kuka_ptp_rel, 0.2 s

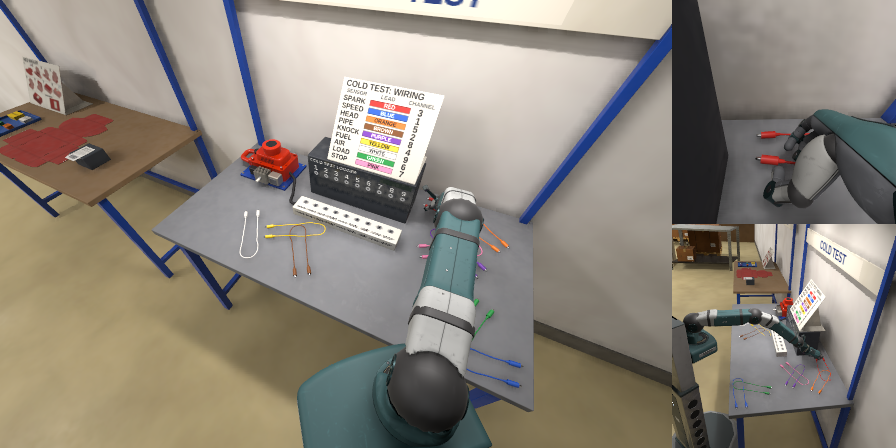R joints 38 79 52 3 45, 702 -457 33, 47 17 -86, 30 -95 -2, 17, tips 17 25 106, 17 69 108, 6 43 74. Torso joints 747. Base. Head -15 49. Camera 16 153 856, 64 -17 -75, -26 -97 0

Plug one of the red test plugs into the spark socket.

PTP_REL {A1 -0.09, A2 1.62, A3 -2.88, A4 1.27, A5 0.06}
GRIP(16.8)
